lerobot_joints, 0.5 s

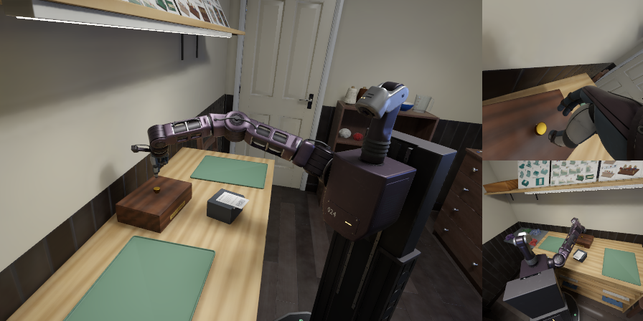R joints 116 47 -145 48 91 -81 100, 519 -552 171, 2 2 -100, -26 -96 -3, 34, tips 13 16 104, 20 63 105, 5 63 105, -9 34 56, -18 32 50. Torso joints 655. Base. Camera 744 412 669, -49 -77 -41, -86 50 8
{"j1.pos": 115.9, "j2.pos": 47.4, "j3.pos": -145.2, "j4.pos": 47.6, "j5.pos": 91.3, "j6.pos": -80.9, "j7.pos": 100.0, "grip.pos": 43, "thumb_x.pos": 12.6, "thumb_y.pos": 15.9, "thumb_z.pos": 104.1, "index_x.pos": 19.8, "index_y.pos": 62.9, "index_z.pos": 105.3, "middle_x.pos": 5.1, "middle_y.pos": 62.7, "middle_z.pos": 105.3, "ring_x.pos": -8.6, "ring_y.pos": 33.9, "ring_z.pos": 55.5, "little_x.pos": -18.1, "little_y.pos": 32.5, "little_z.pos": 50.1, "t1.pos": 654.8, "forward.pos": 0.0, "left.pos": 0.0, "turn_left.pos": 0.0}

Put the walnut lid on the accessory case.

{"done": true}
